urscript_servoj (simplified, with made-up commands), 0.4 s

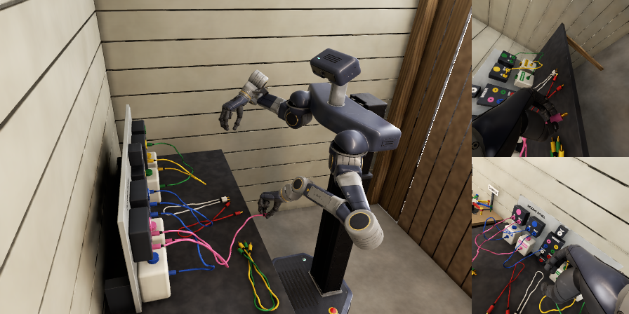R joints 59 97 -46 119 86 -86 51, 420 -134 409, 17 21 -96, 95 23 22, 24, tips 15 27 124, 24 66 126, 6 66 125, -10 40 66, -21 39 60. L joints 69 78 -121 139 25 -44 22, 324 108 114, 33 6 -94, -42 90 -9, 9, tips 15 -35 124, 24 -60 125, 6 -58 125, -10 -42 56, -22 -42 51. Torso joints 600. Base. Camera 729 1109 1014, -22 -83 -51, -97 25 2
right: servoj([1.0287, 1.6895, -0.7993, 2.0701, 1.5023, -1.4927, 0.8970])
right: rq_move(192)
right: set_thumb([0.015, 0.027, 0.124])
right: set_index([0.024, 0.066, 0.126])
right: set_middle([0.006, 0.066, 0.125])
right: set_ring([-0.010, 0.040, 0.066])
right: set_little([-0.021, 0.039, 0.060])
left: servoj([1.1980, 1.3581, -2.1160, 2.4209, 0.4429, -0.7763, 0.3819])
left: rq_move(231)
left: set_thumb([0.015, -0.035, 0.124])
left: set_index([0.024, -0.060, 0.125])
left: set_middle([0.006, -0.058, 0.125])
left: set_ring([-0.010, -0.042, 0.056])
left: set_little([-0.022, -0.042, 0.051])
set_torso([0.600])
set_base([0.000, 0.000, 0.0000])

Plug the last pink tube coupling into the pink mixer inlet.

right: servoj([1.0287, 1.6899, -0.7982, 2.0703, 1.5032, -1.4935, 0.8979])
right: rq_move(191)
right: set_ring([-0.010, 0.041, 0.066])
left: servoj([1.1992, 1.3572, -2.1177, 2.4229, 0.4397, -0.7782, 0.3822])
left: rq_move(255)
left: set_thumb([0.017, -0.051, 0.119])
left: set_index([0.022, -0.052, 0.123])
left: set_middle([0.005, -0.049, 0.122])
left: set_ring([-0.011, -0.042, 0.056])
left: set_little([-0.022, -0.041, 0.051])
set_base([0.064, -0.066, 0.0000])
